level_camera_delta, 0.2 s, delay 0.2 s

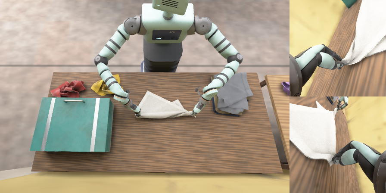R -66 1073 250, 0 97 -23, 89 -11 -44, 0, tips 11 37 104, 17 36 103, 2 47 106. L 332 1069 249, 0 98 -19, 57 15 80, 0, tips 14 -34 105, 18 -46 107, 4 -29 100. Base. Camera 1135, -1 94 33, 100 1 0

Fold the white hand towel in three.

R500515479498500500500t506533480i498484491m502485492 L500514479498501500500t504465480i497526486m500502498 B500500500
